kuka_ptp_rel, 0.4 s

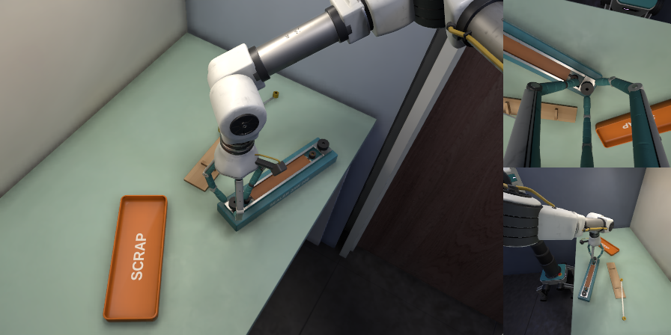R joints 85 48 -111 94 -96 66 158, 495 -215 58, 0 0 -100, 35 94 0, 37, tips 0 -25 199, 22 12 200, -22 12 200. Torso joints 421. Base. Camera 250 208 881, 26 -51 -82, -86 -51 5

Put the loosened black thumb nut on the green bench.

PTP_REL {A1 0.22, A2 0.00, A3 -0.38, A4 0.05, A5 0.11, A6 -0.23, A7 0.03}
GRIP(34.5)
SET_thumb({thumb_x 0.0, thumb_y 1.0, thumb_z 1.0})
SET_index({index_x -3.2, index_y -1.0, index_z 0.0})
SET_middle({middle_x 2.3, middle_y -0.8, middle_z 0.1})
